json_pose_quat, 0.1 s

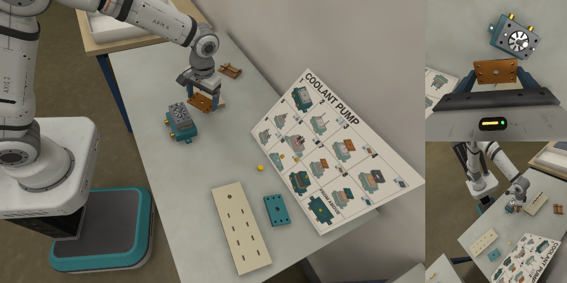R 564 184 136, 1 0 -100, -77 63 -1, 92. Base. Camera 526 -362 693, 9 56 -83, 100 -8 5
{"arm": {"position": [0.564, 0.184, 0.136], "rotation": [0.005, -0.429, 0.903, -0.001], "gripper": 0.092}, "base": [0.000, 0.000, 0.000]}

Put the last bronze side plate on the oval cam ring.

{"arm": {"position": [0.525, 0.180, 0.163], "rotation": [0.002, -0.299, 0.954, 0.001], "gripper": 0.082}}
